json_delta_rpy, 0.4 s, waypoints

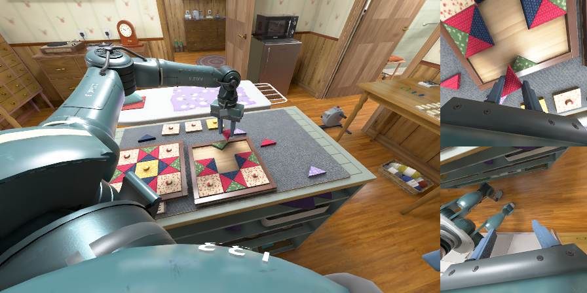R 374 -184 175, -19 13 -97, 81 -55 -23, 75. L 509 350 73, 0 0 -100, -28 96 0, 36. Base. Head 38 43. Camera 94 52 470, 57 46 -68, 62 -78 0

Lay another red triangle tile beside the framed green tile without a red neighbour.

{"left": {"position": {"x": -11.8, "y": -38.8, "z": -11.7}, "rotation": {"roll": 0.0, "pitch": -0.1, "yaw": 30.9}, "grip": 0.29}}
